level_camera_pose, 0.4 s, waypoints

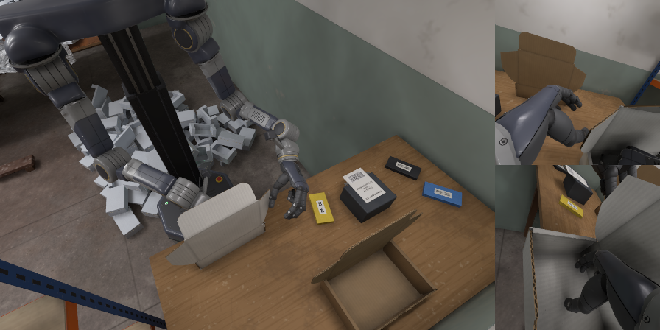R -107 786 342, 0 100 -3, 98 0 -20, 64, tips 14 8 124, 24 88 125, 6 86 125, -10 41 65, -21 39 59. L 40 654 339, -50 54 -68, -71 20 68, 44, tips 15 -17 124, 24 -76 125, 6 -77 126, -10 -41 67, -22 -40 59. Base. Camera 1643, -6 79 61, 100 8 0
R473697336500600497598500480064t500500500i500500500m500500500r500500500l500500500 L510663335450554432429520568044t500500500i500500500m500500500r500500500l500500500 B500500500

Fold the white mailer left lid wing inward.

R472700336499600497598500480064t501500500i500497500 L499664336450554433429519568045r500501500
